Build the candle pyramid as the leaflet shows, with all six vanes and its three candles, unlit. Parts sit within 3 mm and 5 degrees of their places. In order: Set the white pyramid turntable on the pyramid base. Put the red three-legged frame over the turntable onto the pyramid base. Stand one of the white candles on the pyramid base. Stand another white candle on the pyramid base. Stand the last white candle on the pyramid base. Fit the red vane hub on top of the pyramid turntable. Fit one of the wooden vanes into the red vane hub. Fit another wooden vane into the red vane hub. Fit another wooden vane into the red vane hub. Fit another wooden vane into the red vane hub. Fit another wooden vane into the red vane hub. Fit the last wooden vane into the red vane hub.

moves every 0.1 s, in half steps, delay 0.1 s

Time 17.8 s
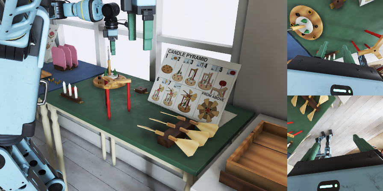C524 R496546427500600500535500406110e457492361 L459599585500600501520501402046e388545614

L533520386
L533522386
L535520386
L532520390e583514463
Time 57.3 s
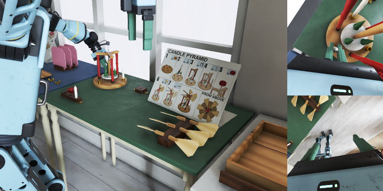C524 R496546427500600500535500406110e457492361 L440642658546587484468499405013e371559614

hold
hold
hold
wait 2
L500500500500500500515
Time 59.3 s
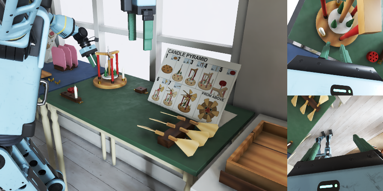C524 R497546427500600500535500406110e457492361 L419633647542588477452500412032e347544612

L425464403498536500500
L436470396500538500500e436452469
L447476388500540500500e444462469
L467484379498542500500
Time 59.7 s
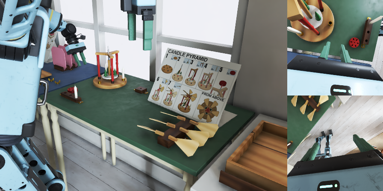C524 R496546427500600500535500406110e457492361 L404626626534588467430500429032e332533606

L486494376498542502500
L506504377500540502500
L522510378500538500500
L533514382500536500500
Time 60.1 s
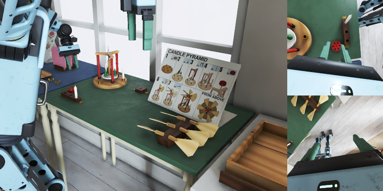C524 R496546427500600500535500406110e457492361 L401625600522588458412500453032e330530605

L537516386500534500500
L534518400498530500500
L527520419498524500500
L520530442500516500500
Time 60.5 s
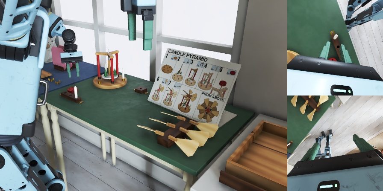C524 R497546427500600500535500406110e457492361 L408629576512588453403500475032e339537610

L512540463500510500500
L505548483
L501550496
L500544500
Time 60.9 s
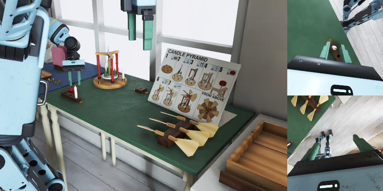C524 R496546427500600500535500406110e457492361 L410638569509588453402500482032e345544612

L500534500
L500522502
L500512500
hold
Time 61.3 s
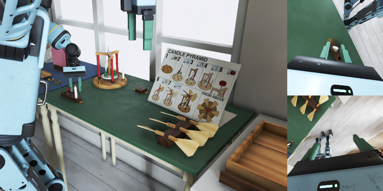C524 R496546427500600500535500406110e457492361 L410644569509588453402500482032e347547612

hold
hold
L498506500500502500500
L496512499500502500468
L496510499
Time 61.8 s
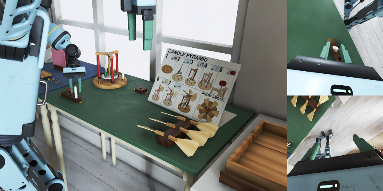C524 R496546427500600500535500406110e457492361 L409645569508588453402500482032e348548613

hold
hold
hold
hold
L500480502
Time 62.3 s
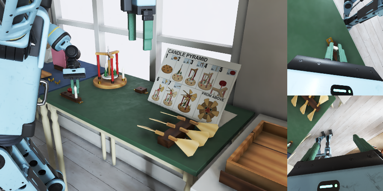C524 R496546427500600500535500406110e457492361 L409646569508588453402500482013e348548613

L503462505500496500500
L511464522500478500500
L518476539500458500500
L525484559500442500500
